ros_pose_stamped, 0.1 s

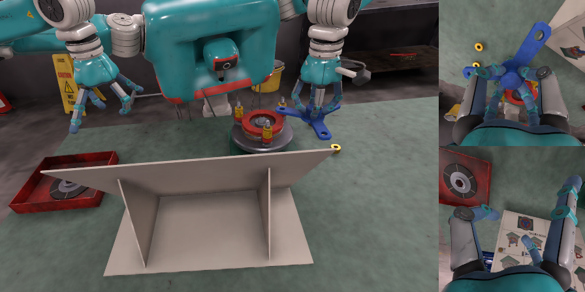R 326 -339 224, 0 0 -100, 75 66 0, 53, tips 0 -33 113, 92 0 112, 0 33 114, -96 0 108. L 471 97 182, 0 0 -100, 84 -55 0, 30, tips 0 22 123, 22 0 123, 0 -21 123, -21 0 122. Base. Camera 854 -246 490, -74 21 -64, 34 94 -9
right_pose: {position: {x: 0.3263, y: -0.3395, z: 0.2241}, orientation: {x: -0.411, y: -0.912, z: 0.000, w: 0.002}}
right_gripper: {position: 0.0530}
right_thumb: {thumb_x: 0.0000, thumb_y: -0.0334, thumb_z: 0.1135}
right_index: {index_x: 0.0918, index_y: 0.0000, index_z: 0.1124}
right_middle: {middle_x: 0.0000, middle_y: 0.0330, middle_z: 0.1135}
right_ring: {ring_x: -0.0964, ring_y: 0.0000, ring_z: 0.1084}
left_pose: {position: {x: 0.4706, y: 0.0972, z: 0.1823}, orientation: {x: -0.879, y: -0.477, z: -0.001, w: 0.001}}
left_gripper: {position: 0.0296}
left_thumb: {thumb_x: 0.0000, thumb_y: 0.0218, thumb_z: 0.1226}
left_index: {index_x: 0.0225, index_y: 0.0000, index_z: 0.1232}
left_middle: {middle_x: 0.0000, middle_y: -0.0212, middle_z: 0.1230}
left_ring: {ring_x: -0.0207, ring_y: 0.0000, ring_z: 0.1225}
base: {forward: 0.0000, left: 0.0000, turn_left: 0.000}

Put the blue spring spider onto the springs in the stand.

right_pose: {position: {x: 0.3261, y: -0.3396, z: 0.2242}, orientation: {x: -0.411, y: -0.912, z: 0.000, w: 0.002}}
right_thumb: {thumb_x: 0.0000, thumb_y: -0.0335, thumb_z: 0.1135}
right_index: {index_x: 0.0951, index_y: 0.0000, index_z: 0.1092}
right_middle: {middle_x: 0.0000, middle_y: 0.0337, middle_z: 0.1134}
right_ring: {ring_x: -0.0957, ring_y: 0.0000, ring_z: 0.1086}
left_pose: {position: {x: 0.4251, y: 0.0740, z: 0.1849}, orientation: {x: -0.879, y: -0.477, z: 0.001, w: 0.001}}
left_gripper: {position: 0.0146}
left_thumb: {thumb_x: 0.0000, thumb_y: 0.0061, thumb_z: 0.1148}
left_index: {index_x: -0.0022, index_y: 0.0000, index_z: 0.1103}
left_middle: {middle_x: 0.0000, middle_y: 0.0026, middle_z: 0.1109}
left_ring: {ring_x: 0.0003, ring_y: 0.0000, ring_z: 0.1115}
